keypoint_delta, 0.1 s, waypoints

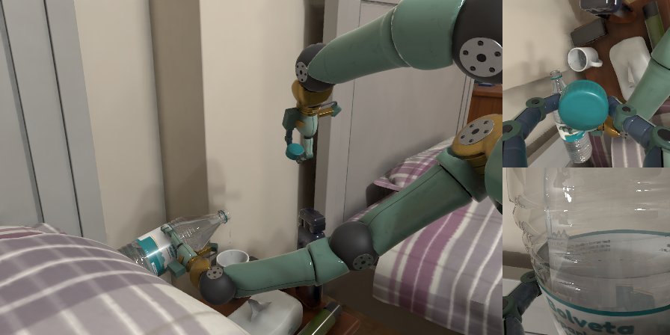R -175 401 711, -66 -9 74, 6 98 17, 78, tips 0 -28 98, 0 61 88. L 76 194 652, -12 87 48, 38 49 -79, 24, tips 0 16 95, 0 -19 96. Camera 605, 0 32 95, 100 0 0

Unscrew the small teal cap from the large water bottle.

R499499500503512504498485497t500534487i500421493 L500500500494494512506508488t500473484i500539472
